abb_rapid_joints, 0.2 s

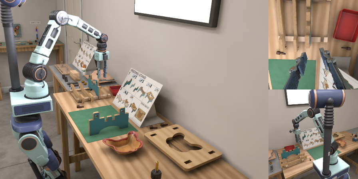R joints -28 27 -11 93 5 60 87, 512 172 200, 0 -1 -100, 95 32 0, 43. Torso joints 405. Base. Camera -100 -1533 768, 43 83 -35, 89 -45 4
MoveAbsJ [-27.7,27.1,-10.5,93.3,5.1,60.2,87.4], vmax, fine, tool0;
g_MoveTo 42.8;
Set_torso [404.9];
Set_base [0.0,0.0,0.0];

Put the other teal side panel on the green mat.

MoveAbsJ [-33.8,29.0,-11.1,90.0,6.1,61.9,100.8], vmax, fine, tool0;
